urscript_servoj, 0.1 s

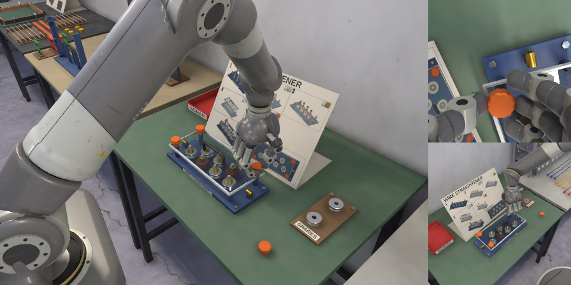R joints 4 42 29 98 -41 53 -148, 603 176 92, 0 0 -100, -99 15 0, 27, tips 0 -25 176, 30 16 176, 0 26 178, -30 17 176. Torso joints 768. Base. Camera 161 -420 725, 37 71 -60, 87 -48 -4
servoj([0.0614, 0.7389, 0.5005, 1.7190, -0.7140, 0.9321, -2.5794])
rq_move(210)
set_thumb([0.000, -0.025, 0.176])
set_index([0.030, 0.016, 0.176])
set_middle([0.000, 0.026, 0.178])
set_ring([-0.030, 0.017, 0.176])
set_torso([0.768])
set_base([0.000, 0.000, 0.0000])

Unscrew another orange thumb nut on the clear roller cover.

servoj([0.0791, 0.7433, 0.5269, 1.7254, -0.7401, 0.9362, -2.6905])
rq_move(234)
set_thumb([0.000, -0.014, 0.172])
set_index([0.030, 0.017, 0.176])
set_middle([0.000, 0.016, 0.176])
set_ring([-0.030, 0.018, 0.176])
set_base([0.000, 0.000, -0.0001])
